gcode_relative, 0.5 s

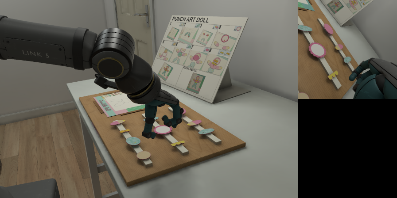R 455 -22 860, 0 -1 -100, 90 43 0, 31, tips 13 8 93, 13 68 92, 5 37 62. Camera 334 -497 1129, 18 91 -36, 97 -22 -7

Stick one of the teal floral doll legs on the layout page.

G91 G1 X1.7 Y108.4 Z-16.3 A0.0 B0.1 C36.5 S20.7
M100 (thumb) 0.1 2.4 -0.8
M100 (index) -0.2 -2.7 -0.5
